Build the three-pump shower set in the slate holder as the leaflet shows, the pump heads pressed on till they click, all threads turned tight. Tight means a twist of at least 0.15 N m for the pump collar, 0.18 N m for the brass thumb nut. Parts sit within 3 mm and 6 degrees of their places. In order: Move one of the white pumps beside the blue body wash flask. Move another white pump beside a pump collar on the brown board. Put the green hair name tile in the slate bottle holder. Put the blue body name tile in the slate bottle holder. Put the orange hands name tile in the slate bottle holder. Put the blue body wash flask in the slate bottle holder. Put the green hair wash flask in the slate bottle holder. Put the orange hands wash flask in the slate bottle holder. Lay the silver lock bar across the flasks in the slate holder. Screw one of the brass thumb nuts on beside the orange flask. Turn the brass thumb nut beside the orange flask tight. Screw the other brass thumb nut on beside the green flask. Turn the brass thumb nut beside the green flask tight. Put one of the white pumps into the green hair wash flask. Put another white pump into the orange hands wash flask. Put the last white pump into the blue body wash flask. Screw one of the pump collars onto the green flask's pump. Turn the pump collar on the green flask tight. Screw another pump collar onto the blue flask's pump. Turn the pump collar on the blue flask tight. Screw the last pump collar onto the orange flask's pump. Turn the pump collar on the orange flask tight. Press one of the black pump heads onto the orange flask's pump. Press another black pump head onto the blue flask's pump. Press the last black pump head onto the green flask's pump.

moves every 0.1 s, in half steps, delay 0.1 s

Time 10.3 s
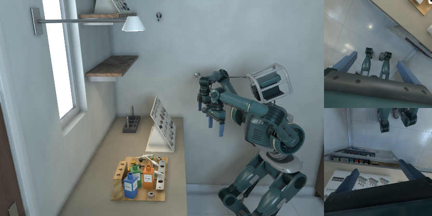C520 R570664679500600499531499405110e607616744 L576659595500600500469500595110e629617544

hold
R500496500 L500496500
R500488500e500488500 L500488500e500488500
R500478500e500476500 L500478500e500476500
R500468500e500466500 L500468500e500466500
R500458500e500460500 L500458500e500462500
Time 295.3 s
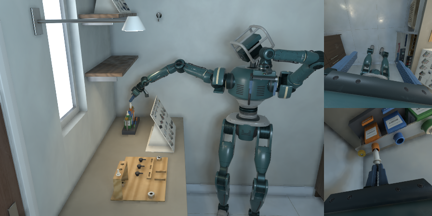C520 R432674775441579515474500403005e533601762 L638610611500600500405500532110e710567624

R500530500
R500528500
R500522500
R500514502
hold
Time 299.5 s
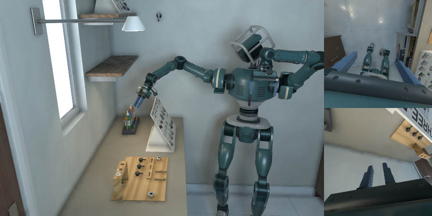C520 R455650675452579462561499421026e531592749 L637609604500600500405500532110e709567616

B554510501
B559510500
B563510500
B566511501
B568512501
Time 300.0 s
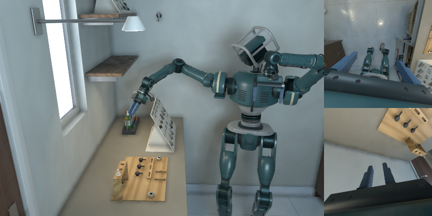C520 R451650645452579462561499421026e527592719 L633610574500600500405500532110e705567587

B568512501
B565511500
B561510500
B556510501
B549509501
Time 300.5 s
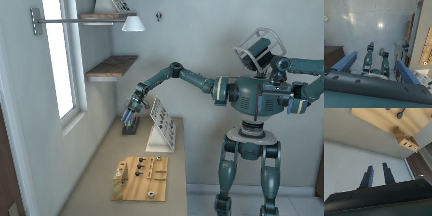C520 R446651608452579462561499421026e521592683 L628610538500600500405500532110e700567551

B542507501
B534505500
B525504500
B515503500
hold
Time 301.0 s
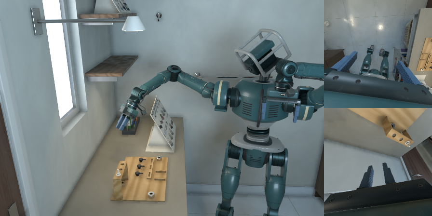C520 R442651586452579462561499421026e518592661 L624610516501600500405500531110e697567530

hold
hold
hold
hold
hold
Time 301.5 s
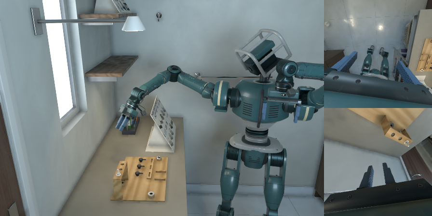C520 R442651585452579462562499421026e518592660 L625610515500600500405500531110e697567529

hold
R504510484
R509522463
R517540432
R523554409
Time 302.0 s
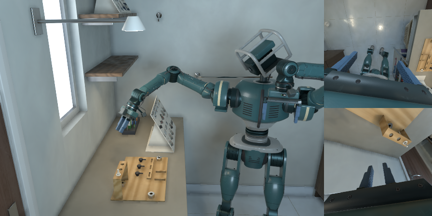C520 R443653582453579462562499421026e517593658 L625610515500600500405500531110e697567529

R526564395
R527564391
R527562393
R525558401
R519544422
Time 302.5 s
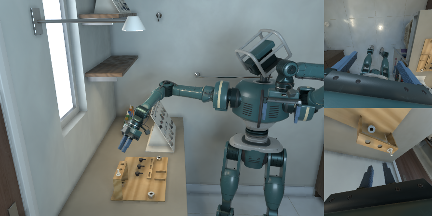C520 R450669554453580462562499421026e506615643 L625610515500600500405500531110e697567529

R513526450
R506512477
hold
R500500498
hold
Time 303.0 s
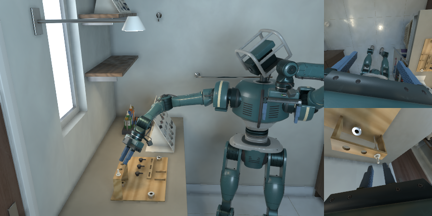C520 R453676542453579462562499421026e505630634 L625610515500600500405500531110e697567529

R500502500
R496506499
R491514496
R484526488
R481534485
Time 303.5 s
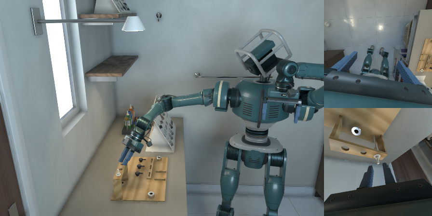C520 R452677542453579462562499422026e506631633 L625610515500600500405500531110e697567529

R482534483
R483530485
R488522491
R493512494500500500474
R496504499
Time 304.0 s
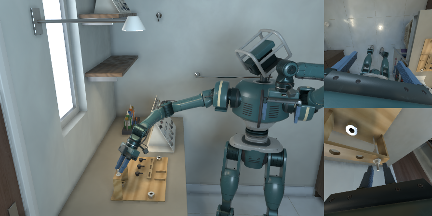C520 R448685538453579462562499422026e507637626 L625610515500600500405500531110e697567529

hold
R500500500
hold
hold
R500498500
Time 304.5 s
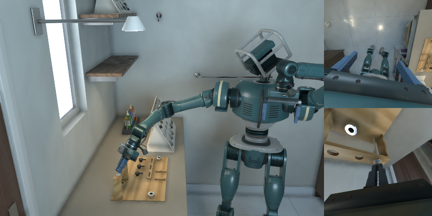C520 R447686538453579462562499422006e507638626 L625610515500600500405500531110e697567529

R500490500
R500478500
R500456500
R500436500
R498416500
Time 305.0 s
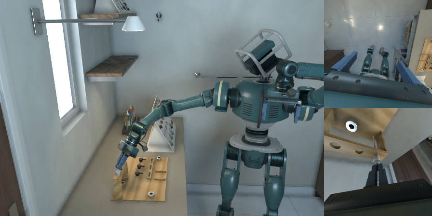C520 R447679538453579462562499422006e506636626 L625610515500600500405500531110e697567529

R500406502
R498406516500504500500
R495416536500508500500
R489436567500514500500
R483456601502518499500
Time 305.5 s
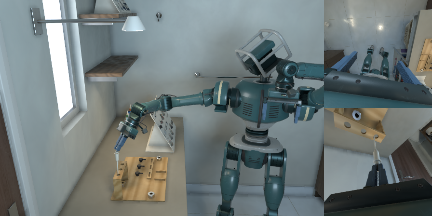C520 R447656543451579463559499419006e505629628 L625610515500600500405500531110e697567529

R483470619500522498500
R483478626500524500500e530386596
R485484628500524500500
R484490632500524498500
R484496632500524498500
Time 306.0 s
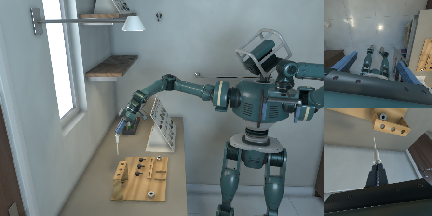C520 R442649576445579475540499408006e510603651 L625610515500600500405500531110e697567529

R482498631500526500500
R482500631500526500500
R484500632500526498500e543472544
R484500632500526498500
R484500632502524500500
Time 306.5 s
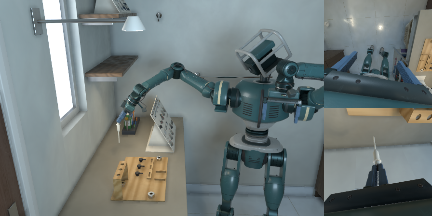C520 R438649612441580488517498402006e523588666 L625610515500600500405500531110e697567529

R484500632502524500500
R484500632500526500500
R484500632500526500500e524502527
R484500632500526500500e520510526
R485500624500524500500
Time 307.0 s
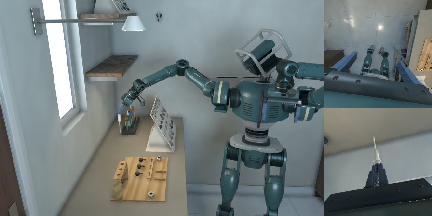C520 R433649647440580502494498400006e532586674 L625610515500600500405500531110e697567529

R486500612502522499500
R490500582502516499500
R494500550502510500500
R499500522
hold
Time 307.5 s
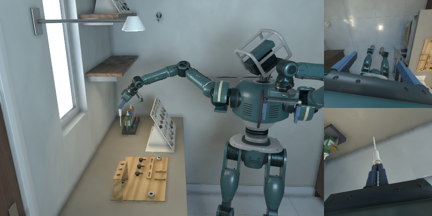C520 R430649670441580511479498402006e534588677 L625610515500600500405500531110e697567529

hold
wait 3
R499500498
hold
hold
hold
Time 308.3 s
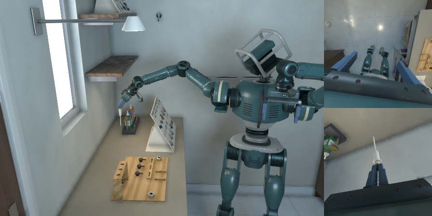C520 R430649670441580511479498402006e534588677 L625610515500600500405500531110e697567529

B497500500
B490498500
B479496500
R501500504498500500500 B467495500
B457494500
B449492499
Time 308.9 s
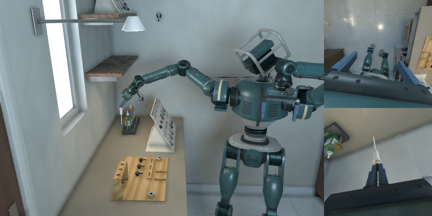C520 R431649677441580511479498402006e536588686 L626610523501600500405500531110e698567537

B443491499
B438490500
B435490500
B434490500
B435490499
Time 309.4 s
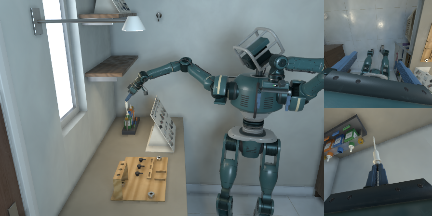C520 R437649709441580511479498402006e541588717 L631610554500600500405500531110e703567568

B439490499
B444491500
B451492500
B459494500
B469495499
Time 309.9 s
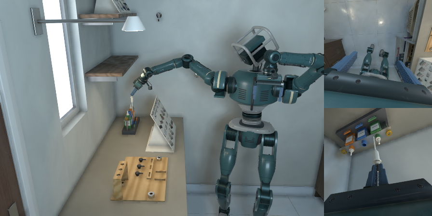C520 R442649742441580511479498402006e546588749 L636610587500600500405500532110e708567600

B480497500
B491498500
hold
hold
hold
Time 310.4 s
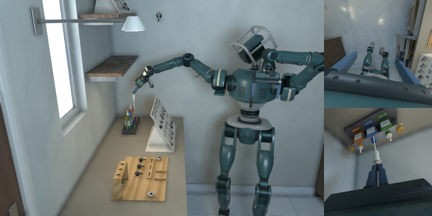C520 R443649752441580511479498402006e547588759 L637610596500600500405500532110e709567609

hold
R490502506
R477506509
R462510513
R454512518
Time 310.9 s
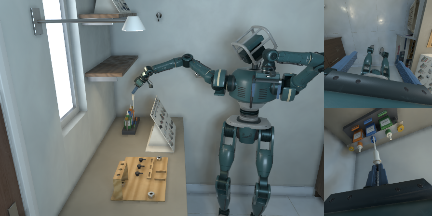C520 R441650752441580511479498402006e545590758 L637610596500600500405500532110e709567609

R459510517
R470506511502502500500
R486502507
hold
hold
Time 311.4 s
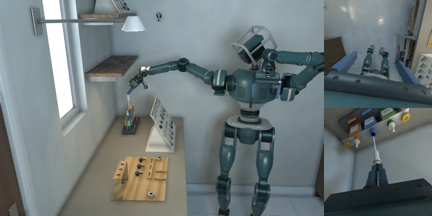C520 R432652756441580512478498402006e538596754 L637610596500600500405500532110e709567609

R500500500
hold
R500506500
R500512500
R500526498
R500540498
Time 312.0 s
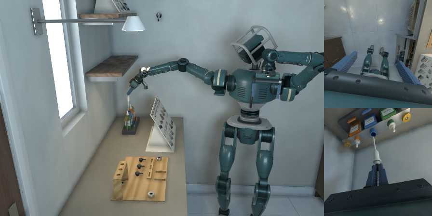C520 R432653756441580512478499402006e538597754 L637610596500600500405500532110e709567609

R500554500500498500500
R500560500
R500562500
R500558500
R500550498
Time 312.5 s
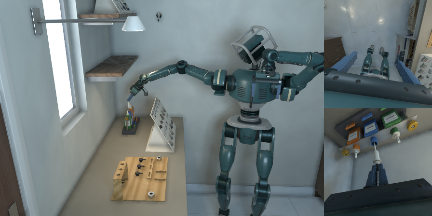C520 R432667756441580512479499402006e536601753 L637610596500600500405500532110e709567609

R500542500
R500536500
R500534500
R500532500
R500528500
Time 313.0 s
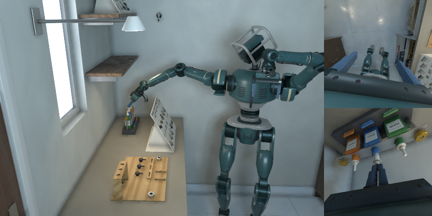C520 R432678756441580512479499402006e533605751 L637610596500600500405500532110e709567609

R500520500
R500512500
R500506500
hold
R500502500
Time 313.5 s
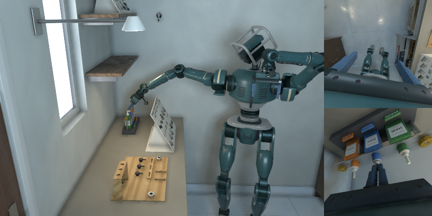C520 R432683756441580512478499402006e532607750 L637610596500600500405500532110e709567609

hold
R500502500500500500513
hold
hold
hold
R500498500500500500531
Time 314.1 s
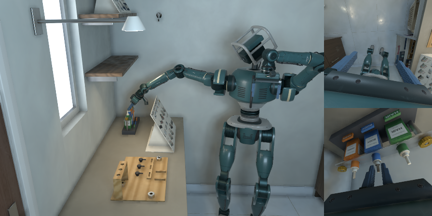C520 R432683756441580512478499402019e532607750 L637610596500600500405500532110e709567609

R504492499e506500510
R507482498
R510466484499502498500
R511452466499502496500
R508446436498500493500
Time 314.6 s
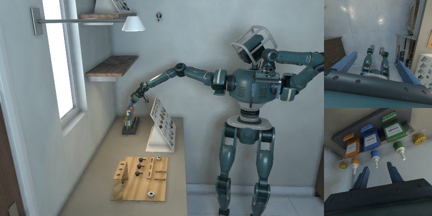C520 R434678753442581512478498403050e534605751 L637610596500600500405500532110e709567609

R502446410496500491500
R501452389497502487500
R503460379497502487500
R511476373495502486500
R519492371495502486500
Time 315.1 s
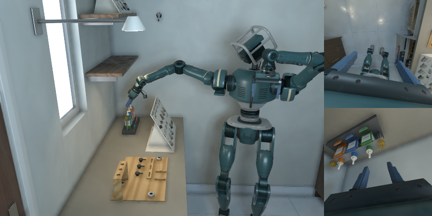C520 R435665726451586510477498403050e531599746 L637610596500600500405500532110e709567609

R524504368496502484500e469534457
R524508368496502484500
R524508368495502486500
R527508367495502486500
R526508368495502486500
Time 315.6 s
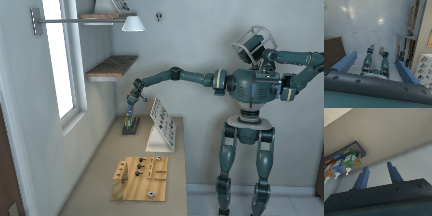C520 R441666690463593507475497403050e522608733 L637610596500600500405500532110e709567609

R527508367495502486500
R527508367496502484500
R529508367496502484500
R531510367497502487500
R535514375497500487500
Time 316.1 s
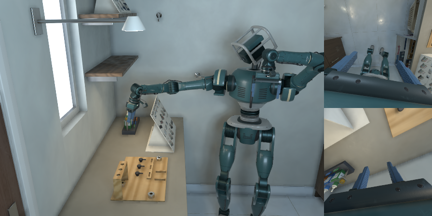C520 R449668654477597503473497404050e517626705 L637610596500600500405500532110e709567609

R550530397497500487500
R566552424497502489500
R581574448497502489500
R592586463497500489500
R598592471497500489500
